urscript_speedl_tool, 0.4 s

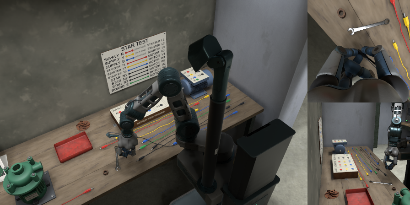R -213 1138 867, -11 99 3, 76 7 65, 0, tips 0 -16 158, 24 0 161, 0 -23 98, 2 0 145. Base. Camera 2006, -4 67 74, 100 7 0

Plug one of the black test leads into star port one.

speedl(in_tool([0.116, 0.204, -0.024, -0.06, 0.19, -0.32]), a=5)
rq_move(255)
set_thumb([0.000, 0.000, 0.000])
set_index([0.000, 0.000, 0.000])
set_middle([0.000, 0.000, 0.000])
set_ring([0.000, 0.000, 0.000])
set_base([0.000, 0.000, 0.000])
